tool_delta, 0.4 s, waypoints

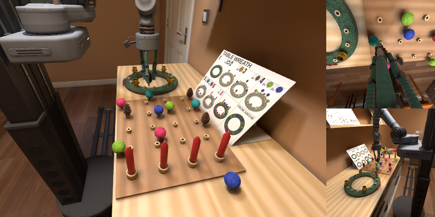R -62 301 704, 1 100 -2, 80 -1 -60, 38. Base. Camera 457, 2 56 83, 100 -3 0

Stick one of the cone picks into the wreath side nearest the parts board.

R591454480501502500496 B500499500
